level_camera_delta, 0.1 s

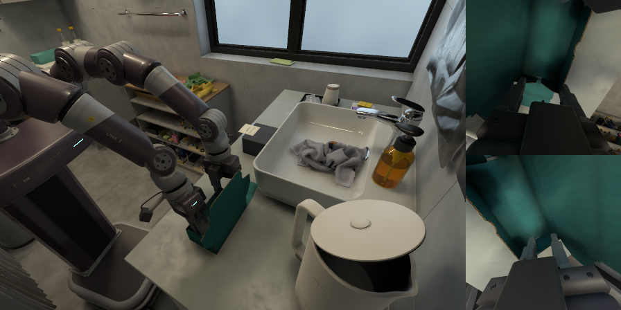R -111 506 300, 33 90 -27, 66 -43 -61, 31. L -51 511 441, 11 99 -12, -87 15 46, 70. Base. Camera 559, -5 64 76, 100 7 0

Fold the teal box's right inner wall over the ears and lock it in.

R497505497500500502499 L498507502502500505499 B500500500
